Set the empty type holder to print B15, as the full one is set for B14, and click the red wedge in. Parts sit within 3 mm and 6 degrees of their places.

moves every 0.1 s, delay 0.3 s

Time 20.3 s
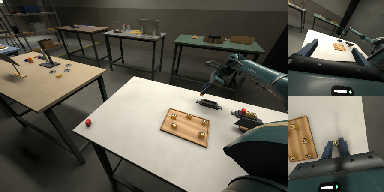C538 R585601396463591518543500590025e608548312 L421544292570507571571479432110e383578188 E475538

R514512497
R506508498
R502504499
hold
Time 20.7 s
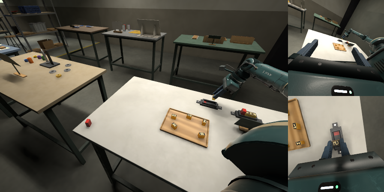C538 R601606392463591518543500590025e610548309 L421544292570507571571479432110e383578188 E475538

hold
R501502500
R501505500501500500500
R500509500
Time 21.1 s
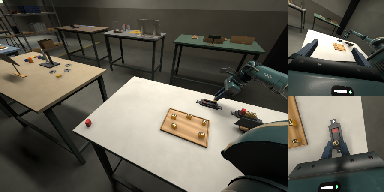C538 R602607392463591518543500590025e610548309 L421544292570507571571479432110e383578188 E475538

R500511500
R500512501
R501512500
R501509499
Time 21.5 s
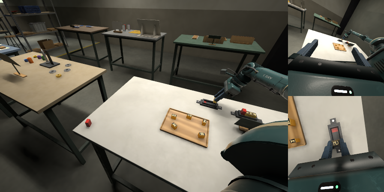C538 R603609392463591518543500590025e610548309 L421544292570507571571479432110e383578188 E475538

R501506499
R502503499
R502502499
hold
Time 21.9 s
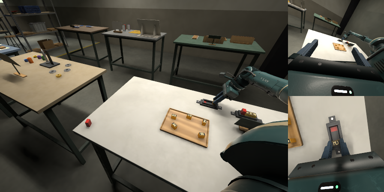C538 R603614392463591518543500590025e610550309 L421544292570507571571479432110e383578188 E475538

R501501500500501499500
hold
hold
R501501499500500500515
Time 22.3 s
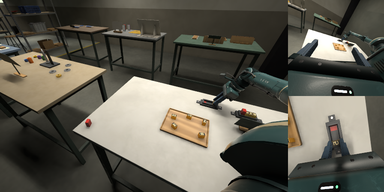C537 R603615392463591519544499590025e610550309 L421544292570507571571479432110e383578188 E475538

hold
hold
hold
R500499501
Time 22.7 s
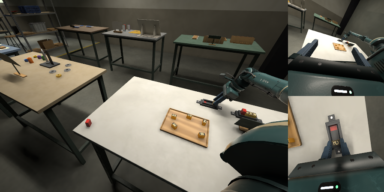C538 R604615392463591519544499590035e610550309 L421544292570507571571479432110e383578188 E475538

R500494501
R499488500501500499500
R497481495504501494500
R494477490508502489500
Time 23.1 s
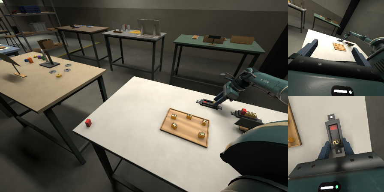C538 R604614392463591519544499590040e610550309 L421544292570507571571479432110e383578188 E475538

R490480484510503485500
R485486479511504482500
R481491475510503480500
R475494469506503477500
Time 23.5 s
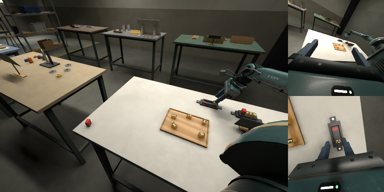C537 R601606388477593529546484588040e617538299 L421544292570507571571480432110e383578188 E475538

R471496465500504475500
R470499463490504476500
R472502463481505479500
R474507465474505484500
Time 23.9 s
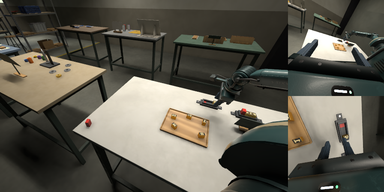C537 R592603375510592537540462583040e620528292 L421544292570507571571480432110e383578188 E475538

R477509469471505490500
R481511475473504494500e478540529
R486513481478503496500
R491512489486502498500
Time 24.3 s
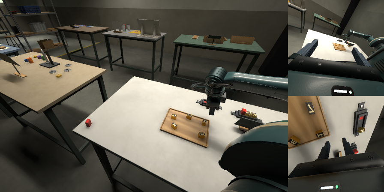C538 R581605361534594506539481590040e614545304 L421544292570507571571479432110e383578188 E475538

R496510494493501499500
R499505497497501500500
R500502499
hold
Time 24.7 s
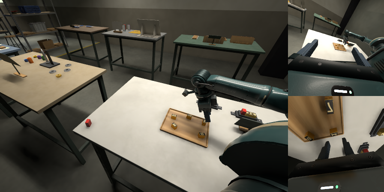C538 R577610356537591484541499591040e609553310 L421544292570507571571479432110e383578188 E475538

hold
R498504501
R497509502
R498514502
R500515501
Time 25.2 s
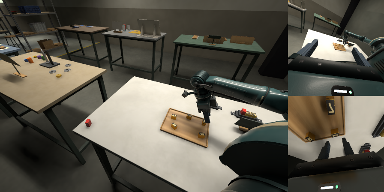C538 R577611355537591482542500591040e608554310 L421544292570507571571479432110e383578188 E475538

R501511500
R500507500
hold
hold
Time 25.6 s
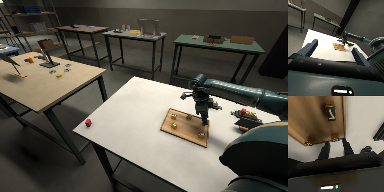C538 R577615356537591482542500591040e607556311 L421544292570507571571479432110e383578188 E475538

hold
R500500500500500500480
hold
hold
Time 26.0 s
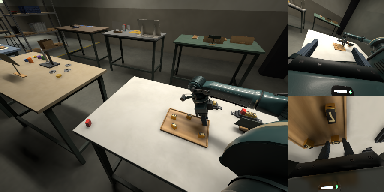C538 R577617356537591483542500591040e607557311 L421544292570507571571479432110e383578188 E475538

hold
hold
R500500500500500500494
R500497500
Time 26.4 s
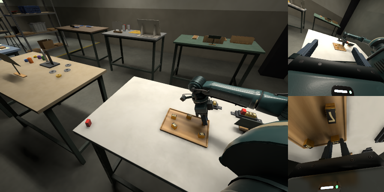C538 R577617356537591483542500591025e607557311 L421544292570507571571479432110e383578188 E475538

R500490500
R501482501503503500500
R502477503509507500500
R504476507515513499500
R505480510521520500500
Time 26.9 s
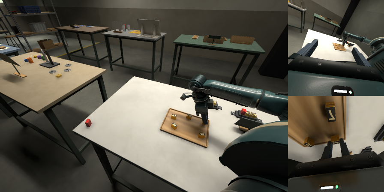C538 R577614356537591483543499590025e607555310 L421544292570507571571479432110e383578188 E475538

R507486512525525502500
R508490513526527503500
R507492514525527505500
R507494514524528508500
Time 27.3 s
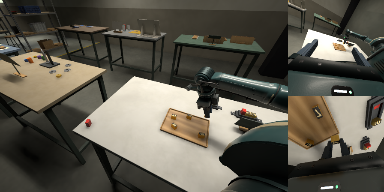C538 R579605360534594500565476572025e612548306 L421544292570507571571479432110e383578188 E475538

R508495514522528510500
R508496513520529512500
R508496514519529514500
R508497513517530515500
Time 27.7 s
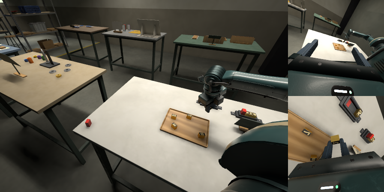C538 R582602366528594520590467529025e617539300 L421544292570507571571479432110e383578188 E475538

R508497513515530517500
R507498513513530518500
R507498514511530519500
R507499513509530520500
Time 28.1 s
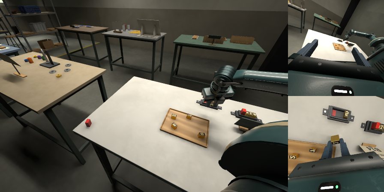C538 R585601371519592533597487482025e619531295 L421544292570507571571479432110e383578188 E475538

R508499513507530522500
R508499513504530522500
R508499514501530522500
R507500514499530523500
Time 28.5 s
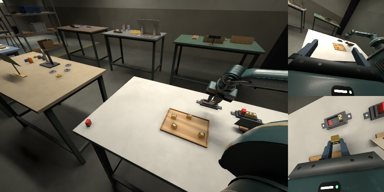C538 R588601377507592539579519442025e619529292 L421544292570507571571479432110e383578188 E475538

R507500514497529523500
R507500514494528522500
R508502514491528522500
R508503514489528521500
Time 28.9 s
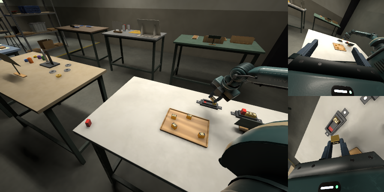C538 R591601383493592538537538415025e619530293 L421544292570507571571479432110e383578188 E475538

R508504515487527520500
R508505515486526519500
R507508513486523517500
R506509511487519513500
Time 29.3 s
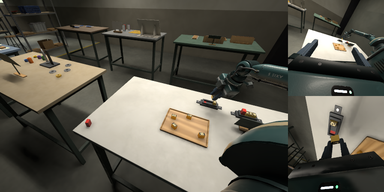C538 R594601388479593530495530405025e618536297 L421544292570507571571479432110e383578188 E475538

R504509508490513509500
R503508504493508505500
R502506502497504502500
hold
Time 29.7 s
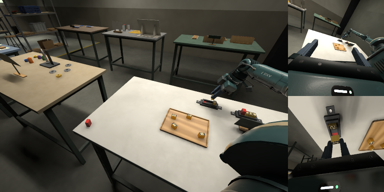C538 R597605394465591519459504409025e610549308 L421544292570507571571479432110e383578188 E475538

hold
hold
R502503500501500501500
R503508500502500502500
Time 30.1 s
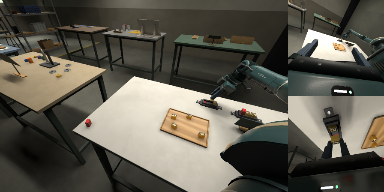C538 R598607394463591518456500410025e609550310 L421544292570507571571479432110e383578188 E475538

R503511500
R501513499
R499513499
R499512500
R501508500
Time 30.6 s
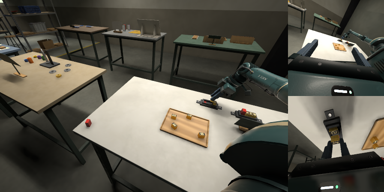C538 R599610395462590520456501410025e609551310 L421544292570507571571479432110e383578188 E475538

R502506499
R503503499
R503502499
R502501499
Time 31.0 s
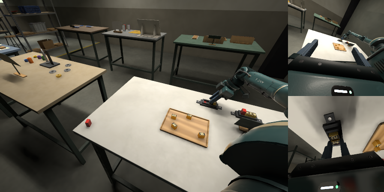C538 R599615394462590520456501410025e608553310 L421544292570507571571479432110e383578188 E475538

hold
hold
R500500500500500500500
hold
hold
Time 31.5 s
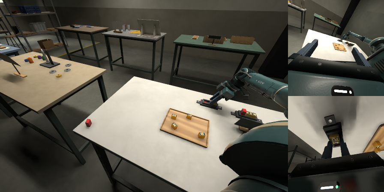C538 R599615394461590520456501410025e609553310 L421544292570507571571479432110e383578188 E475538

hold
R501500500500500500515
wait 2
R499500500
R499498500
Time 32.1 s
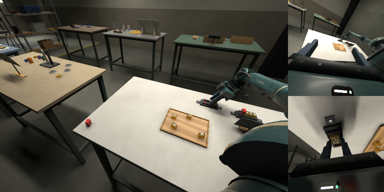C538 R599615394462590520456501410036e609553310 L421544292570507571571479432110e383578188 E475538

R501493499
R500485497501498499500
R496477492505492496500
R491474485509486492500
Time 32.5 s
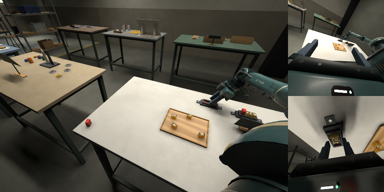C538 R599614394462590520456501410040e609552310 L421544292570507571571479432110e383578188 E475538

R485477476512479488500
R480483469513475486500
R479490467512472485500
R479494467511471485500
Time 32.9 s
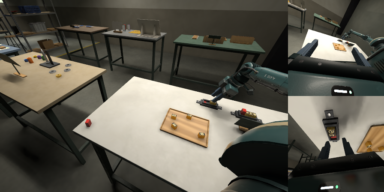C538 R597606390466591523470513406040e614545304 L421544292570507571571479432110e383578188 E475538

R480497469510471485500
R480498470508471484500
R480500470507470483500
R480501470506469483500e500486489
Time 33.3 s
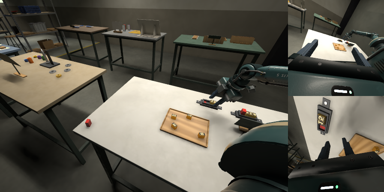C538 R588602376477593529514532406040e619527293 L421544292570507571571479432110e383578188 E475538

R481501470504469484500
R481501470502469484500
R480504469501470484500
R479506468499470485500
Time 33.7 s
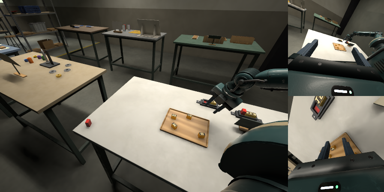C538 R579601361488595531565531430040e619517286 L421544292570507571571479432110e383578188 E475538

R479508467498471486500
R481511469497473488500
R483514474497478490500
R487515481498485493500
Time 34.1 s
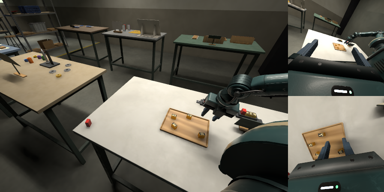C538 R570604348498596528593512466040e618514286 L421544292570507571571479432110e383578188 E475538

R492513489499491496500
R497510494499496499500
R499505497
hold
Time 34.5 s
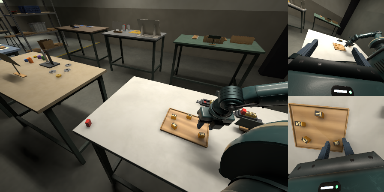C538 R565609339502597525599500489040e618518290 L421544292570507571571479432110e383578188 E475538

hold
hold
R500505501
R500510501
R500514501
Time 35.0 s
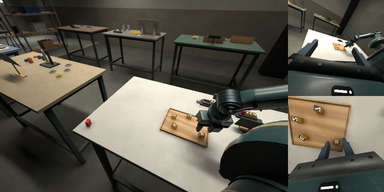C538 R565611339502597525600501490040e618519291 L421544292570507571571479432110e383578188 E475538

R501514500
R500511500
R500507500
hold
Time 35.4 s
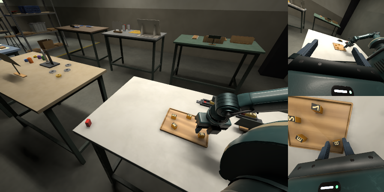C538 R565616339502597524600501490040e618522293 L421544292570507571571479432110e383578188 E475538

hold
hold
R500500500500500499480
hold
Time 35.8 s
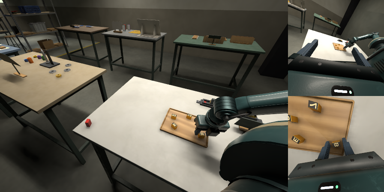C538 R565617339502597525600501490040e618524293 L421544292570507571571479432110e383578188 E475538

hold
hold
hold
hold
R500497500500500500494
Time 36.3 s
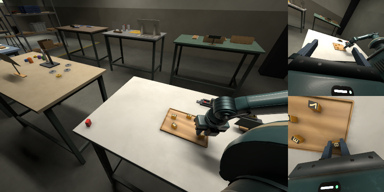C538 R565617339503597525600500490025e618524294 L421544292570507571571479432110e383578188 E475538

R500491500
R501480503500498500500
R504469509500495500500
R511466520500488500500
R518470533499481499500
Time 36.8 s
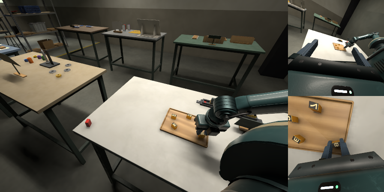C538 R565616339503597524600500490025e618523293 L421544292570507571571479432110e383578188 E475538

R523479543499475498500
R525487546499471498500
R525493546500469499500
R524496545500469499500
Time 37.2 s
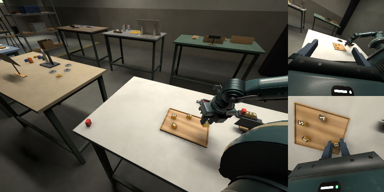C537 R570602349499597524599499511025e618515288 L421544292570507571571480432110e383578188 E475538

R524498545500469499500
R524500546499469500500
R524503546499470501500
R525508544500473501500
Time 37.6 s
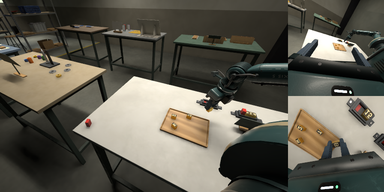C537 R580599368490597521585498552025e618526294 L421544292570507571571479432110e383578188 E475538

R522512539500477501500
R517515532500482501500
R511515522500487500500
R507513512500493499500
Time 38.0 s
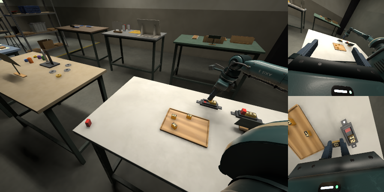C538 R591601387481597514557500582025e611551307 L421544292570507571571479432110e383578188 E475538

R504509506
R502504502501499499500
hold
hold
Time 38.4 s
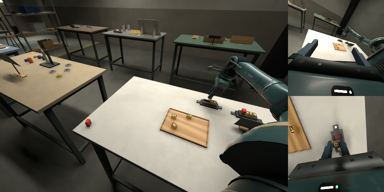C538 R595607395478597510544501590025e603557315 L421544292570507571571479432110e383578188 E475538

hold
R500502502500501500500
R500506502501501500500
R500510502
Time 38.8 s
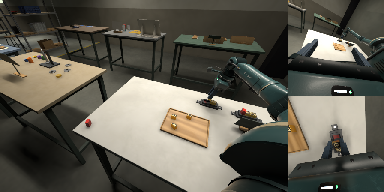C538 R595607396478597511543500590025e603557315 L421544292570507571571479432110e383578188 E475538

R500512500
R500512500
R500511500
R501509500
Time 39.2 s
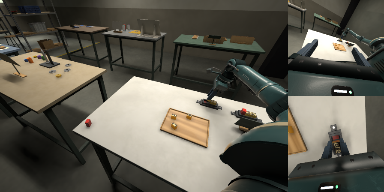C538 R595611396478597512544499590025e603558315 L421544292570507571571479432110e383578188 E475538

R501506499
R502504499500501499500
R503502499
R502500499500500500500
